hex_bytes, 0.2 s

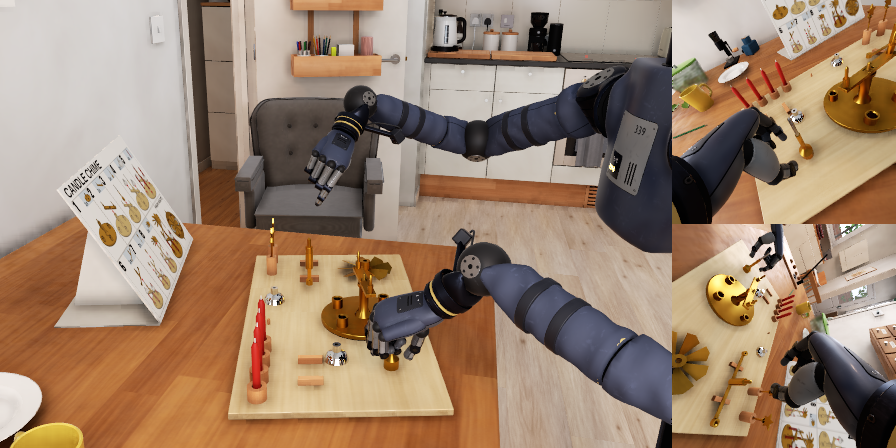R -26 406 1256, -43 90 -3, -10 -8 -99, 19, tips 15 23 124, 16 70 125, 7 43 75, -10 40 66, -21 39 59. L 92 532 871, -5 96 28, 99 7 -9, 22, tips 15 -21 124, 15 -73 125, 7 -44 74, -10 -40 66, -21 -39 60. Base. Camera 592, 0 35 94, 100 -1 0

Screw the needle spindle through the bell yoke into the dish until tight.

800800800800800800CE380080080080080080080080080080080080080080080083580588B800800800C40800800800800800800800800800800800800800800800800800800
